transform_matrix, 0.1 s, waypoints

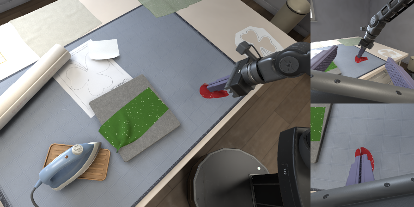R 432 -337 86, 38 -19 -91, -46 -89 -1, 2. L 388 50 269, 8 -99 -7, -98 -7 -18, 110. Camera 672 -9 637, -7 -41 -91, -99 -5 10
right matrix: 0.802 -0.462 0.379 0.432 -0.420 -0.887 -0.191 -0.337 0.425 -0.006 -0.905 0.086; gripper: 0.002
left matrix: -0.170 -0.982 0.082 0.388 -0.081 -0.069 -0.994 0.050 0.982 -0.175 -0.068 0.269; gripper: 0.110

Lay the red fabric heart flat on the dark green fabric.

right matrix: 0.851 -0.303 0.429 0.461 -0.279 -0.953 -0.120 -0.325 0.445 -0.018 -0.895 0.106; gripper: 0.000
left matrix: -0.170 -0.982 0.083 0.389 -0.082 -0.070 -0.994 0.049 0.982 -0.176 -0.069 0.269
